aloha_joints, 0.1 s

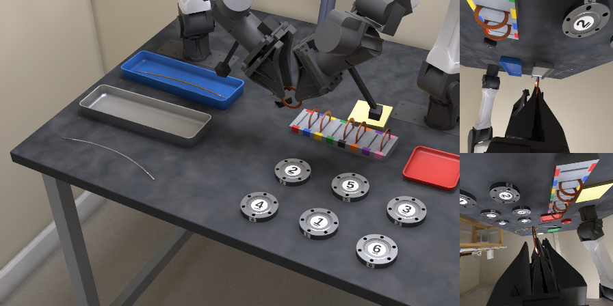R joints 47 1 112 21 57 -32, 285 51 143, 0 81 -58, -100 -3 -5, 30. L joints 25 -15 124 39 44 -53, 286 89 137, 4 -80 -59, 100 1 6, 1. Camera 1346 611 957, -65 -43 -63, -51 86 -5
[0.430, -0.270, 2.172, 0.681, 0.774, -0.922, 0.02, 0.822, 0.013, 1.956, 0.375, 0.987, -0.554, 0.40]

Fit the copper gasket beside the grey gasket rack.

[0.431, -0.270, 2.172, 0.681, 0.778, -0.918, 0.00, 0.821, 0.003, 1.956, 0.381, 0.980, -0.561, 0.40]
